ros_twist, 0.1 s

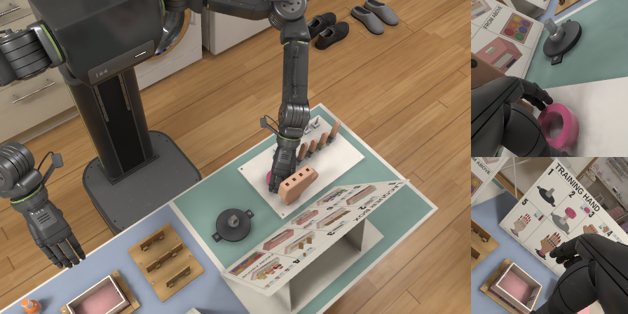R 479 -339 1045, 0 0 -100, 100 0 0, 81, tips 13 -10 103, 18 89 104, 3 90 105, -11 90 102, -24 88 86. L 552 203 820, 0 0 -100, -64 77 0, 68, tips 13 1 105, 20 -80 105, 5 -80 105, -8 -34 55, -18 -33 50. Base. Camera 921 -295 1880, -39 36 -85, 62 78 4

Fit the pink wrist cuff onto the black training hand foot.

right_twist: {linear: {x: 0.000, y: 0.000, z: 0.000}, angular: {x: 0.00, y: 0.00, z: 0.00}}
right_gripper: {position: 0.081}
right_thumb: {thumb_x: 0.000, thumb_y: 0.000, thumb_z: 0.000}
right_index: {index_x: 0.000, index_y: 0.000, index_z: 0.000}
right_middle: {middle_x: 0.000, middle_y: 0.000, middle_z: 0.000}
right_ring: {ring_x: 0.000, ring_y: 0.000, ring_z: 0.000}
right_little: {little_x: 0.000, little_y: 0.000, little_z: 0.000}
left_twist: {linear: {x: 0.000, y: 0.000, z: 0.000}, angular: {x: 0.00, y: 0.00, z: 0.00}}
left_gripper: {position: 0.046}
left_thumb: {thumb_x: 0.000, thumb_y: -0.039, thumb_z: 0.000}
left_index: {index_x: 0.000, index_y: 0.038, index_z: 0.000}
left_middle: {middle_x: 0.000, middle_y: 0.040, middle_z: 0.000}
left_ring: {ring_x: 0.000, ring_y: 0.000, ring_z: 0.000}
left_little: {little_x: 0.000, little_y: 0.000, little_z: 0.000}
cmd_vel: {linear: {x: 0.000, y: 0.000}, angular: {z: 0.00}}
